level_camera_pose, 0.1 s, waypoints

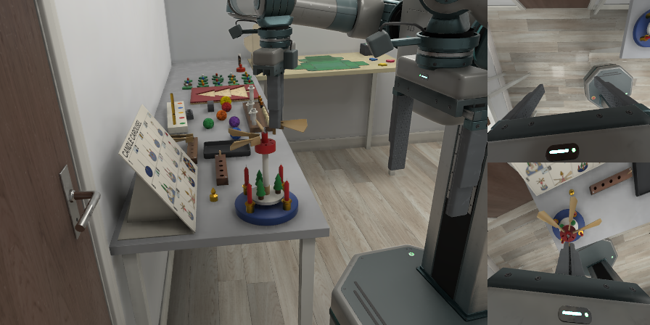R 58 310 875, 0 100 0, 43 0 90, 2. L 243 281 517, 0 100 0, -22 0 97, 128. Base. Camera 541, -2 42 91, 100 4 0
R515578469500600500543500590002 L561570379500600500478500597128 B500500500

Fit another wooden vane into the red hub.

R514580468500600500542500591000 L561570380500600500478500597128 B501500500
